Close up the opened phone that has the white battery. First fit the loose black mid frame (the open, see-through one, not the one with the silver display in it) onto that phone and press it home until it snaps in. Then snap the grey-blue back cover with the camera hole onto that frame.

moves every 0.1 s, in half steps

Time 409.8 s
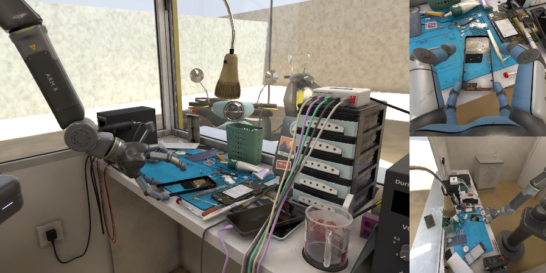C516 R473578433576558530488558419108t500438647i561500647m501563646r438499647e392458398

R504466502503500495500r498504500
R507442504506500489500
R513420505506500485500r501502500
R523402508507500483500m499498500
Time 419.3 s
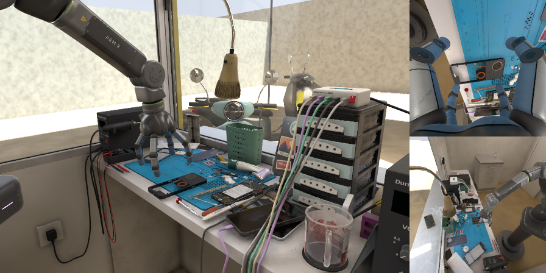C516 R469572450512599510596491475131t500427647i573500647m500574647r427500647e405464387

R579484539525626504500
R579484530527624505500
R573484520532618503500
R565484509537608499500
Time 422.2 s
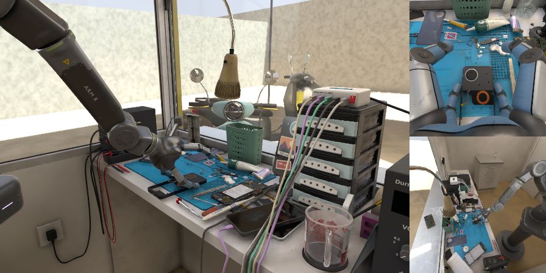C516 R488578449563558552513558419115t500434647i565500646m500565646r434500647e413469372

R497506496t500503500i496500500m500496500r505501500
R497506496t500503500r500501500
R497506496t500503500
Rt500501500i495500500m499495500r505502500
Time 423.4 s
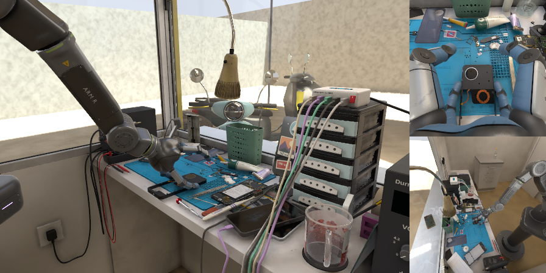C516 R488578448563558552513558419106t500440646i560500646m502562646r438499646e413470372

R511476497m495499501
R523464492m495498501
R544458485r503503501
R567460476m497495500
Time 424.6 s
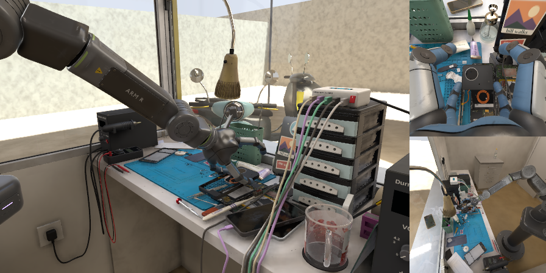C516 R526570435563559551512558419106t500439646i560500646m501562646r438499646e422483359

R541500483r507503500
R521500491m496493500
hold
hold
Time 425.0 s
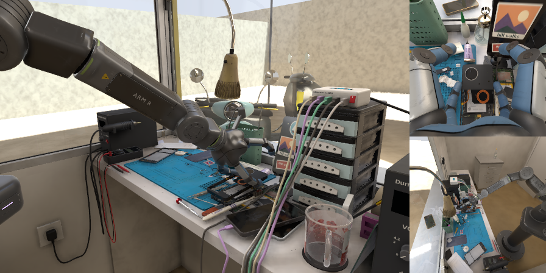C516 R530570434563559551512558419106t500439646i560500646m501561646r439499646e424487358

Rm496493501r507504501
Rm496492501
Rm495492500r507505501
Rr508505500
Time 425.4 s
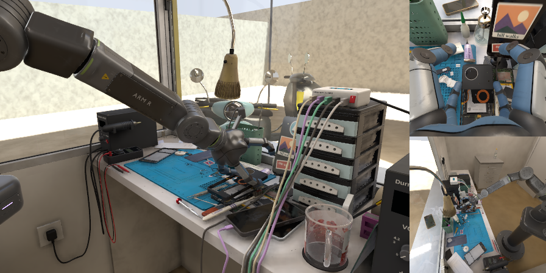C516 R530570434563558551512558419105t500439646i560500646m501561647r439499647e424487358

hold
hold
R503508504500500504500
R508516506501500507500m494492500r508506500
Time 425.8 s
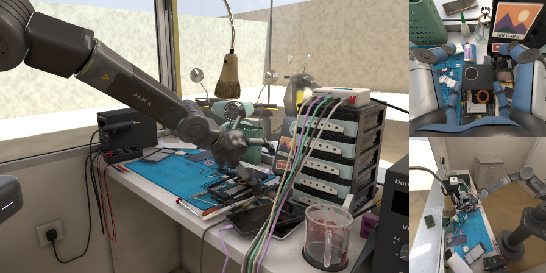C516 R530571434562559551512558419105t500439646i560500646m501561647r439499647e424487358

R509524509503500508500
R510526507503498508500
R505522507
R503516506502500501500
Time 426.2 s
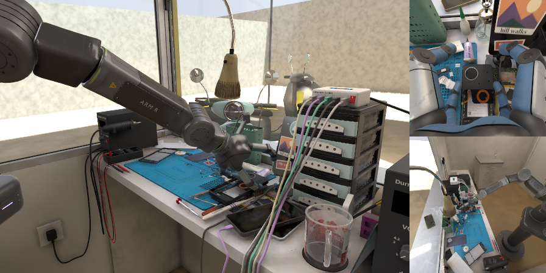C516 R531574435560561552510559420105t500439646i560500646m501561647r439499647e427491358

R502510505504500497500r509507499
R500508504m493492499
R498506504503500495500
R497506505499502493500
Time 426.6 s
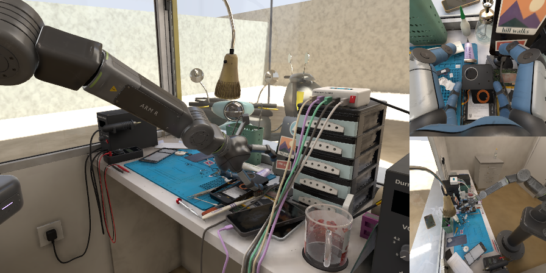C516 R531575436561559553511560420104t500439646i560500646m502560646r439499646e427492358

R494506508499502493500m492493500
R492506511499502493500
R488508514500506496500m491493500
R487510516498510499500r510506500
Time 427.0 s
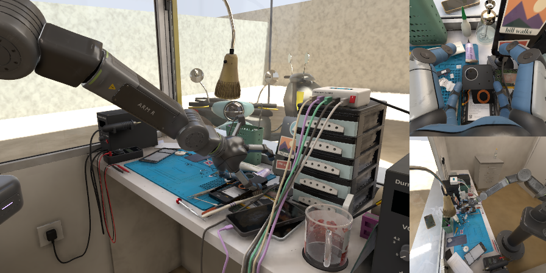C516 R530575437564557551512558419105t500439646i560500646m502560646r439500646e426490361

R486512518499520502500m490493500
R490508515498530504500
R494502511498530504500
hold
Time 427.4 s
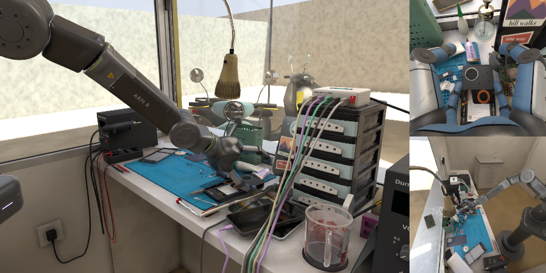C516 R529577439569559541500557418106t500439646i560500646m501562647r439500646e424484374

R499500502499500502500m490491500r510506500
R502502501499478502500
R503504499498470504500r511506500
R504504497498474504500
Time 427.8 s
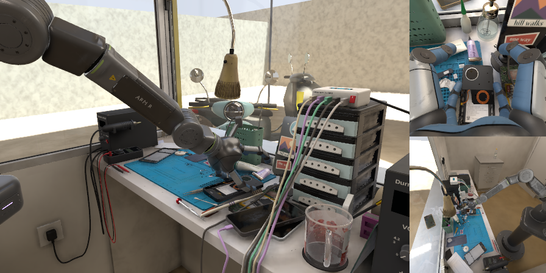C516 R528578440565561546506556418107t500439646i560500646m499563647r440499646e425486371

R499500493499482502500m492489499
R492500489
R489502487499494502500
R486504488499496502500m493488499r510509500
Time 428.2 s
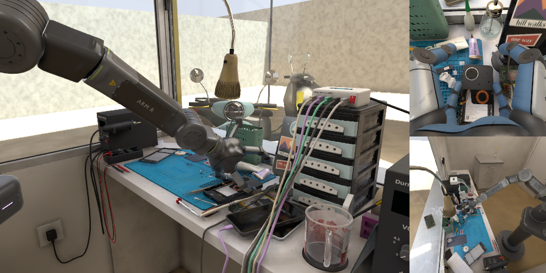C516 R527578438561561549510556418107t500439646i560500646m498562646r440498647e426489365

R489506492m494488500
R492506494498498504500r510510500
R497502496m494488500
R499498497t500497500i503500500m493491500r506511500
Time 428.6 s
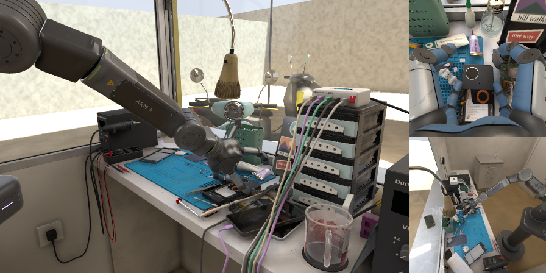C516 R526578438560563550510555417106t500439646i560500646m500561646r441498647e426488363

Rt500492500i508500500m493497501r499511501
Ri508500500m493498501r498511500
Rm493499501r498510500
Rm494499500r498509499
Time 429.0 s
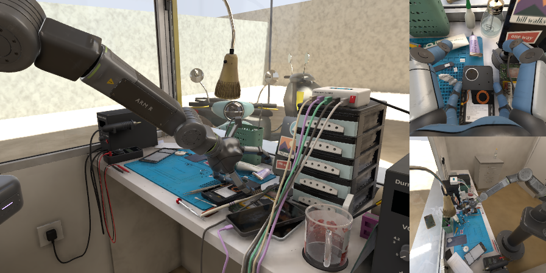C516 R526577438560563550510555417116t500432647i568500647m498564647r436502648e426488363

Rm495499500r498508499
Rm495500500r497507499
Rm496500500r496507499
Rm497501500r496506499
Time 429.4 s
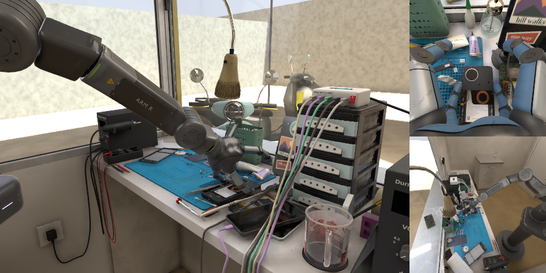C516 R527577438560563550510556417118t500432647i568500647m498565647r435502647e426488363

Rm497501500r495506499
Rm498502500
Rr494505499
Rm499502499
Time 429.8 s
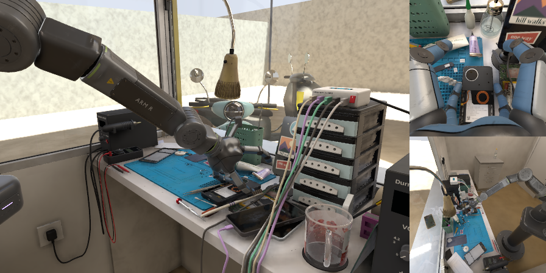C516 R527577438560563550510556418119t500432647i568500647m498567647r435502647e426488363

Rr493504499
Rm499502499r492504499
Rm500501500
Rm500501500r491503499
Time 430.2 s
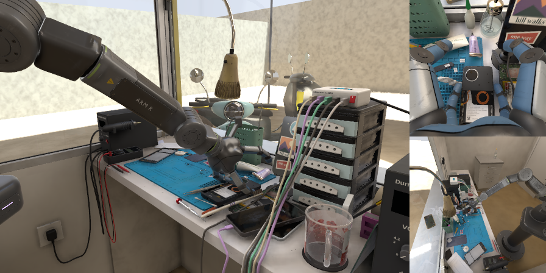C516 R527577437560563550510556418120t500432647i568500647m498568647r434502647e426488363

Rm501501500
Rr490503498
Rm501502500r490502498
Rm501502500
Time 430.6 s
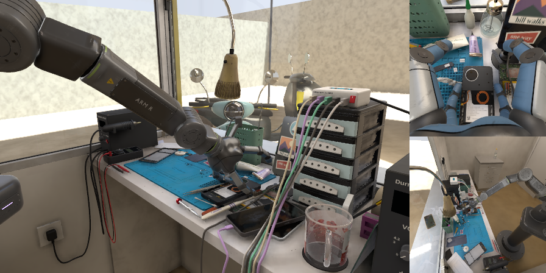C516 R527577437560563550510556418120t500432647i568500647m499568647r434501647e426488363

Rr489502498
Rm502502500
Rr489502498
Rr488502498
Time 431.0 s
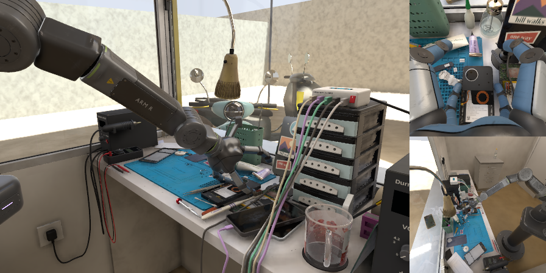C516 R527577437560563550510556417120t500432647i568500647m500568647r433501647e426488363

hold
Rm501502499r489501497
hold
Rr488501497
Rm500503500r489501498
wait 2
R497498501
R497490501t500501500i499500500m500502500r491501499
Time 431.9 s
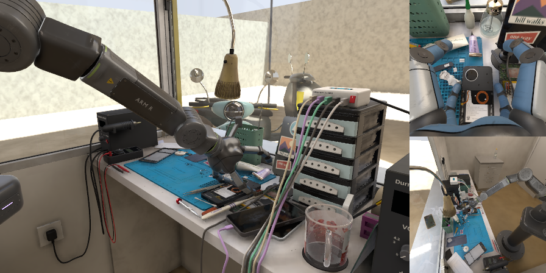C516 R527577437560563550510555417121t500432647i568500647m500568647r431500646e425488363

R496480500
R496474500t500503500i497500500m500498500r500501500
R493472496497500501500i496500501m500497501r505500501
R489476494496500503500t500504501i493500501m500493501r510500502
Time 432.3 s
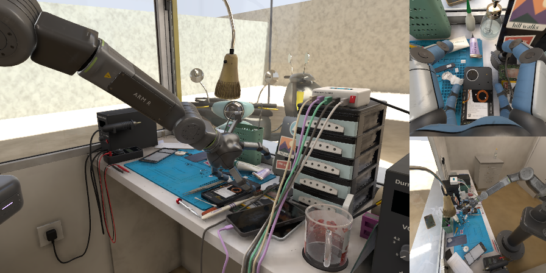C516 R526574437560563549510555417118t500434646i566500647m500568647r430500646e424485363

R489482492495500504500t500505501i492500501m500492501r510500501
R489486492t500503500i495500500m500495500r506500500
R488488489497500505500t500503500i495500500m500495500r505500500
R488490489495500504500t500499499i499500499m500499499r501500499
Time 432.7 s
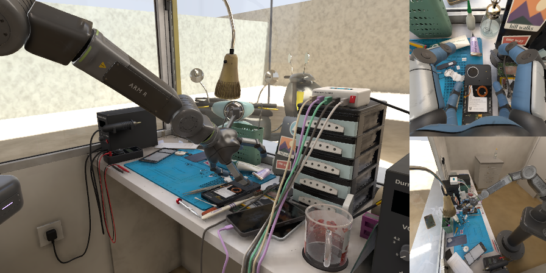C516 R524571436559565548509554416107t500439647i559500647m500561648r439500647e422482364

R487492491495500504500t500501499m500498499r502500499
R488492493495500504500t500503499m500498499r502500499
R490494493t500503500i496500500m500496500r504500500
Rt500506501i491500500m500491500r509500500
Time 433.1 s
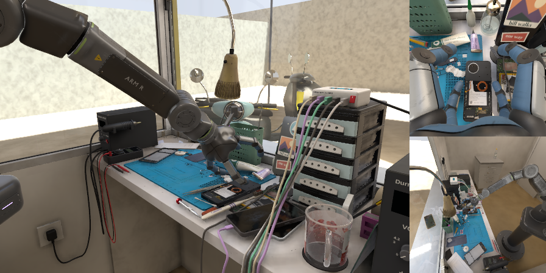C516 R522570434557567547508552415102t500440646i558500647m500559647r441500646e420479364

R497496496499502502500t500500501i499500500m500498500r502500500
Rt500499500i503500500m500502500r498500500
Rt500499500i505500500
R500500500500500500500
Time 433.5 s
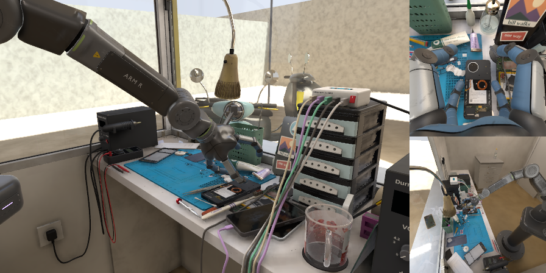C516 R522570434557568546507552415099t500442647i557500647m500557647r443500647e420478365

hold
hold
R502504501i499500500m500499500r501500500
R504508502t500506500i491500500m500492500r509500500
R506516505t500502500i498500500m500498500r502500500
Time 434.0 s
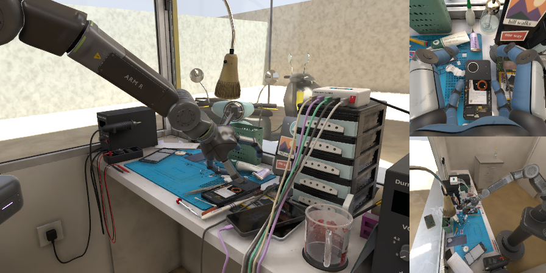C516 R522571434557568546507552415092t500445647i553500647m500554647r447500647e420479365

R510520507500502500500t500506499i491500499m500491499r509500499
R513522509t500518497i476500495m500475495r524500495
R513524509t500501500i498500500m500498500r502500500
R511526506t500497501i506500501m500506501r494500501
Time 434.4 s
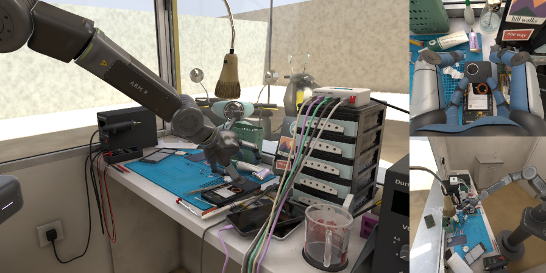C516 R524574435557568546506552415067t500456646i539500645m500539645r461500645e422481367

R507526504
R504524502
R501524503
R502522501
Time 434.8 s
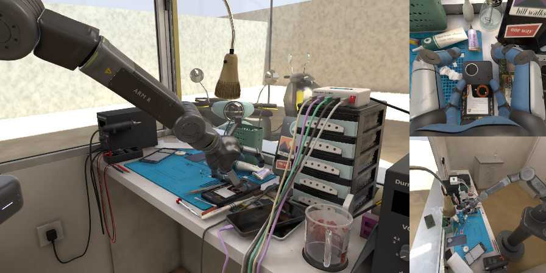C516 R524578436557568545506552415085t500449647i550500646m500550647r450500646e424484367

R502522501
R500526500
R498528499m498503501r497502501
R498532499m496505501r495503501
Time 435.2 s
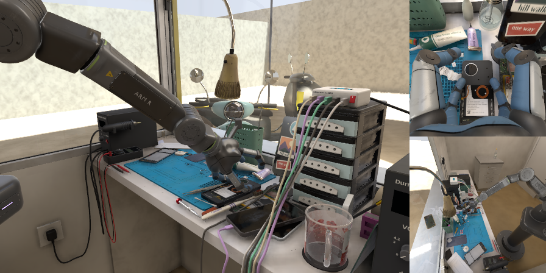C516 R525579436558568545506552415080t500449647i550500646m504545646r455496645e424485367

R498534499m495507501r493505502
Rm495509502r491505502
R497532501m494512502r489506502
Rm493514502r487507502
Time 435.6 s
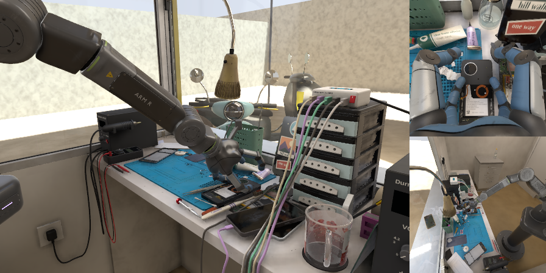C516 R525580435558568545506551414078t500449647i550500646m505543645r457494645e424485368

Rm493516502r485510502
Rm492517502r483511502
Rm491519502r482512502
Rm491520502r481510502
R497532501m490521502r479511502
Rm489522502r478511502
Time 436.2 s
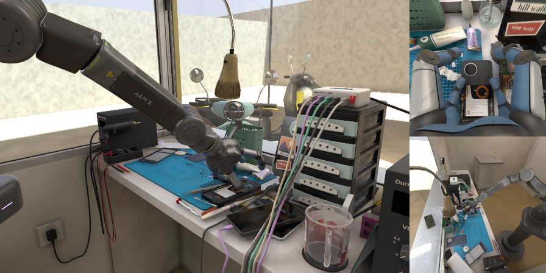C516 R525579436558568545506551414079t500449647i550500646m504545646r455495646e424485368

R497528501m489523501r477512501
R496524500m488523501r477513501
R496512500m488524500r476513500
R494498499m489524500r476513500
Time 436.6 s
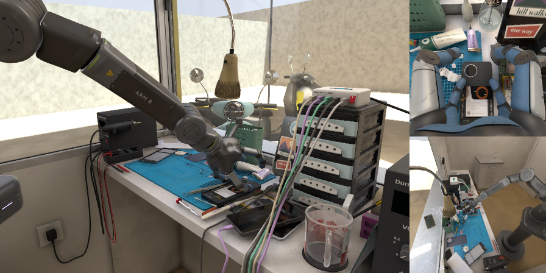C516 R525578436558568545506552415083t500449647i550500646m500548647r452499647e424485368

R491486495m490524499r476512499
R487478491t500499500i502500500m492523498r477510498
R481476485m494518498r481507497
R476476481t500496499i504500500m495515497r484506496
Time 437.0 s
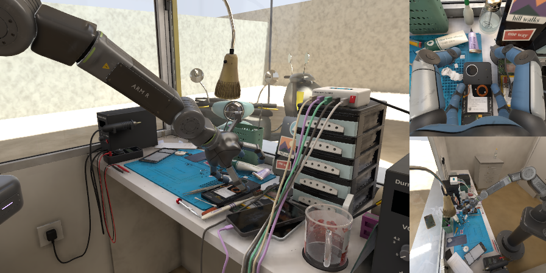C516 R524575435558568545506552415103t500449647i552500646m492568647r436509647e422482367

R474478482t500497500m505495500r490500498
R474482480t500495500i505500500m508488501r498497500
R474488480m508487501r511492502
R474492480t500495500i505500500m504494500r512491502
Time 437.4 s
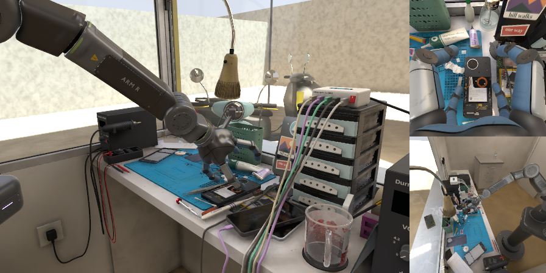C516 R520572432557568545506552415102t500444647i556500646m498561646r430507646e419478364

R476492481
R476492481t500495500i505500500m501503500r502497500
R476492481
R474494480t500497500i504500500m500504500r498500500
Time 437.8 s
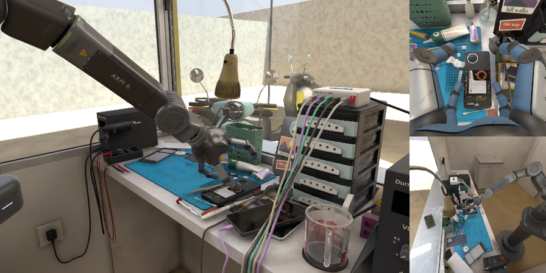C516 R516571429557568545506552415107t500438647i561500646m500561646r438500647e417475361

R476492481t500497500i504500500m500504500r497500500
R475494482t500498500i502500500m500502500r498500500
R476494481t500496500i504500500m500504500r496500500
R475494482t500498500i502500500m500501500r498500500
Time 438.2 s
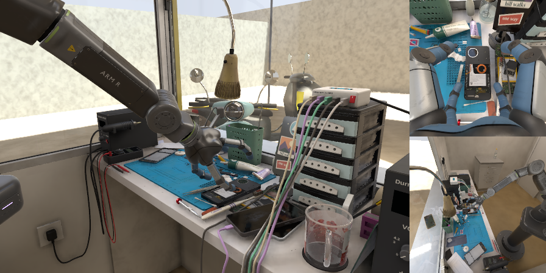C516 R512569426558568545506552415114t500435647i565500647m500565647r435500647e414472358

R476494481t500495500i505500500m500505500r495500500
R478494482t500499500i502500500m500502500r498500500
R481496485t500496500i504500500m500504500r496500500
R487496491
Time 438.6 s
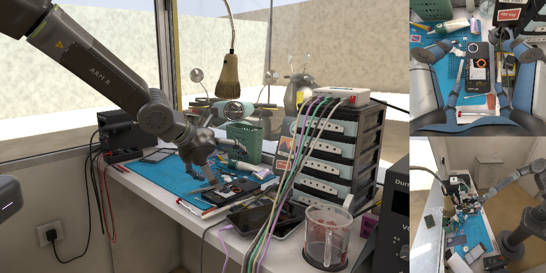C516 R509568423557568545506552415121t500432647i568500647m500568647r432500647e412470355

R492498494
hold
hold
hold
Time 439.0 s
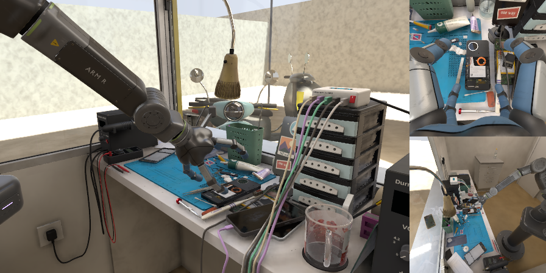C516 R508568422557568545506552415125t500429647i570500647m500570647r430500647e411470354

R500514500
R500528500t500501500
R502544501500502500500
R502548501t500502500i499500500m500499500r502500500
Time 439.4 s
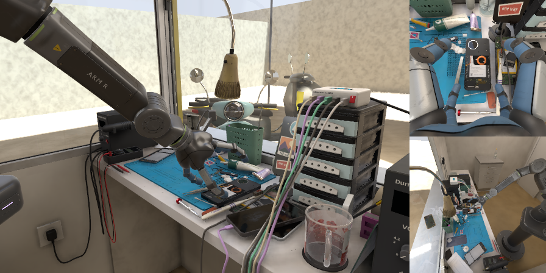C516 R508571422558568545506552415124t500430647i570500647m500570647r430500647e412471354

R500544500t500505501i495500501m500494501r505500501
R498534499t500502500i498500500m500498500r501500500
R498522499i498500500m500498500r501500500
R496514498t500503500i493500500m500494500r507500500
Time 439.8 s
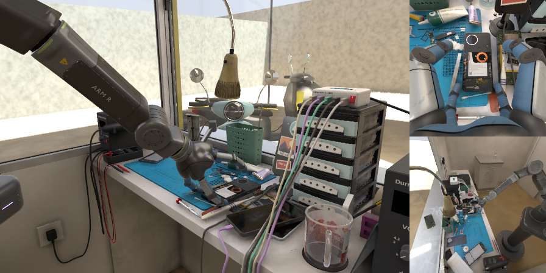C516 R508578422558568545505552415118t500433647i567500647m500567647r432500647e415475354

R497508496t500502500i497500500m500497500r503500500
R497506496t500503500i496500500m500496500r504500500
R497506496t500503500m500501500r499500500
R496506498i497500500
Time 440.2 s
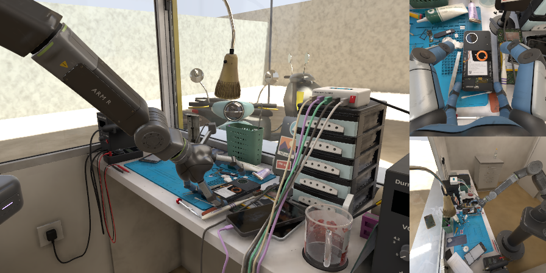C516 R507579422558568545505552415111t500436647i563500647m500563647r436499647e415475354

R496506498t500503500
R496506498t500501500i497500500m500496500r503501500
Rt500504500i492500500m500490500r508502500
Rt500507500i487500500m499485500r513502500
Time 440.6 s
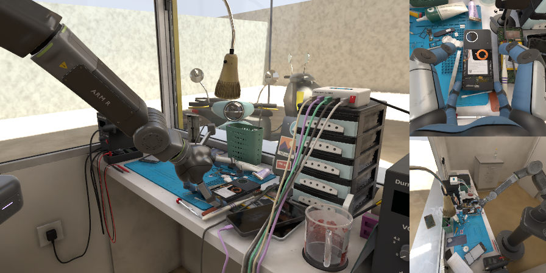C516 R507579422558568545505552415107t500439647i559500647m502562647r439498647e415475354

hold
Rt500498500i506500500m497500500r498503500
Rm496502499r497504499
Rr497505499
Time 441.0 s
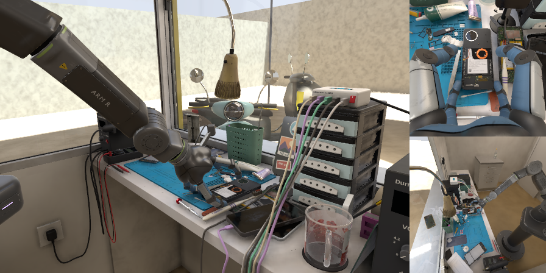C516 R507579422558568545505552415104t500441647i556500647m502561647r440497647e416475353

Rm496500499r498505499
R498494499r499505500
R498486499r499506500
R500470500502500496500
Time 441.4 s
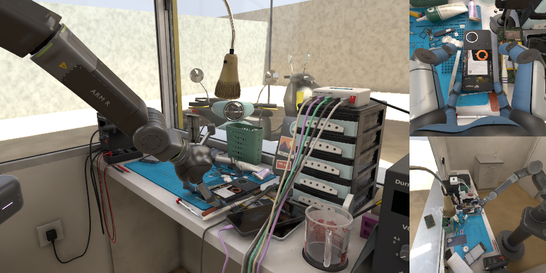C516 R507579422558568545505552415107t500440647i560500647m500563646r438500646e415475353

R502456501504500493500m498497501
R502452501506500492500m498495501r502503500
R502458501506500492500r503502500
R502474501m498493501r504502500
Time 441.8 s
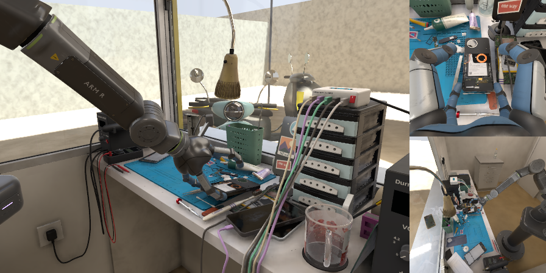C516 R507573422560565546507554416108t500440647i560500647m499564646r436501646e413473351

Rm499493501
Rr505502500
R500496500m499492500r506502500
R500498500r506501500
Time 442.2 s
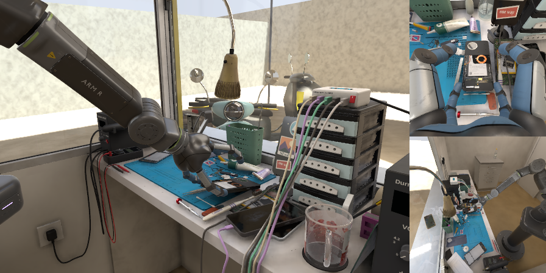C516 R507570422561563547508555417107t500440647i560500647m500563647r437501646e412472350

Rm498491500
Rr506502500
hold
R500498500m498492500
R501488503501500498500m498491500r507503501
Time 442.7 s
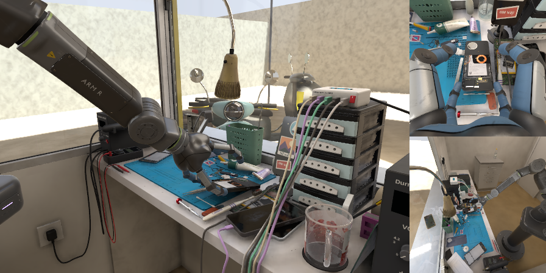C516 R507570422561564547508555417106t500440647i560500647m500562647r438499646e412472350

R506472505503500495500
R514450512505500494500
R526428518505500494500m497491500r507503500
R539414529502498496500
